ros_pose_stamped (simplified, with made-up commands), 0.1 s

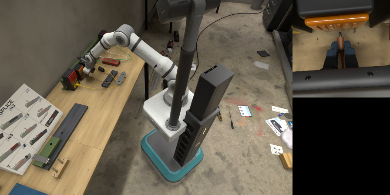R 695 363 42, 36 27 -89, 60 -80 0, 11. Base. Camera -406 578 985, 51 -37 -77, -60 -80 -2
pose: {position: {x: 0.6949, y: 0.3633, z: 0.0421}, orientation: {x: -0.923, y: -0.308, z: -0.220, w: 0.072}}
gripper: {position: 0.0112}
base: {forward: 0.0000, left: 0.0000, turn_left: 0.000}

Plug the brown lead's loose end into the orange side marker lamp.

pose: {position: {x: 0.7020, y: 0.3691, z: 0.0418}, orientation: {x: -0.922, y: -0.308, z: -0.221, w: 0.072}}
gripper: {position: 0.0005}
base: {forward: 0.0001, left: 0.0000, turn_left: 0.000}
